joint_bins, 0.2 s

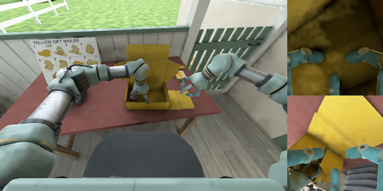R joints 80 57 -80 97 -98 85 3, 507 -237 76, 6 49 -87, -98 -12 -13, 44, tips 0 -30 134, 26 15 133, -26 15 133. L joints 83 14 -92 86 -128 102 131, 514 14 2, 1 -2 -100, -1 100 -2, 47, tips 0 30 132, 28 -15 132, -27 -16 132. Torso joints 259. Base. Head 0 49. Camera 98 2 513, 66 0 -75, 0 -100 0

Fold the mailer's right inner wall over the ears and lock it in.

132 128 116 125 109 135 122 65 128 128 128 128 128 128 127 128 128 128 128 128 128 128 128 128 89 128 128 128 128 128 128 128 128 128 128 128 128 128 128 128
